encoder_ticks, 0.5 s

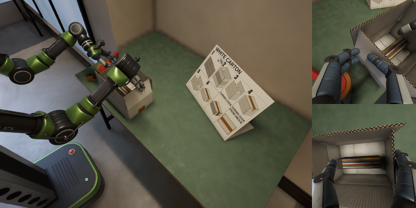R joints -1 24 92 50 -96 94, 661 -107 185, 32 17 -93, 10 -98 -14, 126, tips 0 -75 145, 12 76 146, -12 79 145. L joints 0 17 93 58 -98 52, 650 75 169, 57 -41 -71, -58 -81 0, 17, tips 0 16 144, 12 -18 146, -12 -18 146. Torso joints 629. Base. Camera 358 -689 855, 36 46 -81, 78 -62 0
2039,2326,3097,2613,953,3115,126,0,-75,145,12,76,146,-12,79,145,2052,2243,3111,2702,935,2643,17,0,16,144,12,-18,146,-12,-18,146,629,0,0,2048

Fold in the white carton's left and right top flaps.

1976,2318,3071,2562,1015,3118,121,0,-75,145,12,72,148,-12,70,147,1989,2205,3106,2684,1009,2639,23,0,22,146,12,-19,147,-12,-18,147,629,0,0,2048
